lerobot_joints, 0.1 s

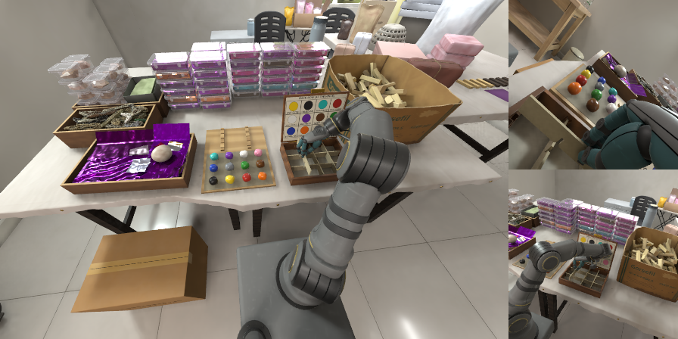R joints 32 24 0 86 40 96 -120, 428 -98 65, -3 17 -99, 11 98 16, 0, tips 12 35 104, 20 43 106, 5 45 105. Torso joints 309. Base. Camera 15 148 525, 62 -9 -78, -14 -99 0
{"j1.pos": 32.3, "j2.pos": 24.1, "j3.pos": 0.2, "j4.pos": 85.5, "j5.pos": 39.7, "j6.pos": 95.5, "j7.pos": -120.2, "grip.pos": 0, "thumb_x.pos": 12.4, "thumb_y.pos": 35.1, "thumb_z.pos": 103.8, "index_x.pos": 20.2, "index_y.pos": 43.3, "index_z.pos": 105.7, "middle_x.pos": 5.2, "middle_y.pos": 44.6, "middle_z.pos": 104.7, "t1.pos": 308.8, "forward.pos": 0.0, "left.pos": 0.0, "turn_left.pos": 0.0}

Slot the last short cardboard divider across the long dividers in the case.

{"j1.pos": 32.9, "j2.pos": 23.3, "j3.pos": 0.3, "j4.pos": 87.5, "j5.pos": 40.5, "j6.pos": 93.9, "j7.pos": -122.7, "grip.pos": 1, "thumb_x.pos": 20.0, "thumb_y.pos": 71.2, "thumb_z.pos": 79.7, "index_x.pos": 13.2, "index_y.pos": 20.3, "index_z.pos": 92.5, "middle_x.pos": 3.4, "middle_y.pos": 25.7, "middle_z.pos": 91.8, "t1.pos": 308.8, "forward.pos": 0.0, "left.pos": 0.0, "turn_left.pos": 0.0}
